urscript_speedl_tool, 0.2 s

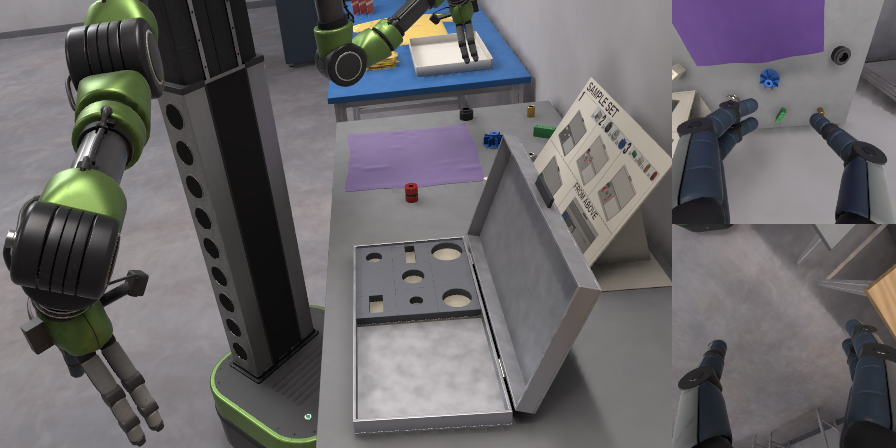R -318 491 480, 0 100 0, 75 0 -66, 126, tips 0 -75 146, 12 74 147, -12 74 147. L 303 525 1641, 20 98 -5, 23 0 97, 57, tips 0 38 145, 12 -36 146, -12 -36 146. Base. Camera 778, -6 53 85, 99 12 0

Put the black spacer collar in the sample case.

speedl(in_tool([-0.003, 0.001, 0.002, 0.00, 0.00, 0.00]), a=5) # right
rq_move(0) # right
set_thumb([0.000, 0.000, 0.000]) # right
set_index([0.000, 0.000, 0.000]) # right
set_middle([0.000, 0.000, 0.000]) # right
speedl(in_tool([0.034, 0.072, 0.074, 0.02, 0.11, 0.15]), a=5) # left
rq_move(139) # left
set_thumb([0.000, 0.000, 0.000]) # left
set_index([0.000, 0.000, 0.000]) # left
set_middle([0.000, 0.000, 0.000]) # left
set_base([0.000, 0.000, 0.00])
